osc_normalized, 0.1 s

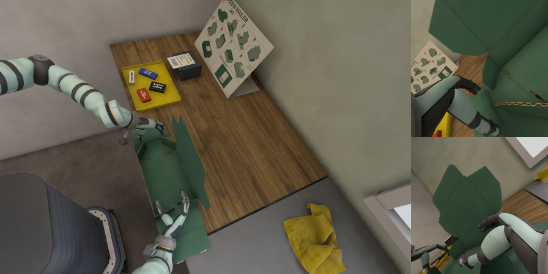R 508 -76 851, 3 100 0, 99 -3 10, 64, tips 17 2 105, 18 79 106, 6 78 105. L 525 191 818, 4 -1 -100, -100 -4 -4, 75, tips 13 5 104, 18 -83 105, 4 -82 105. Base. Camera 446 -250 1557, 32 42 -85, 90 -41 14

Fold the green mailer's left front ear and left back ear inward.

[0.000, 0.000, 0.000, 0.000, 0.000, 0.000, -0.63, 0.000, 0.000, 0.000, 0.000, 0.000, 0.000, 0.000, 0.000, 0.000, -0.002, -0.001, 0.002, 0.002, 0.007, -0.006, -0.86, 0.000, 0.000, 0.000, 0.000, 0.000, 0.000, 0.000, 0.000, 0.000, 0.000, 0.000, 0.000]
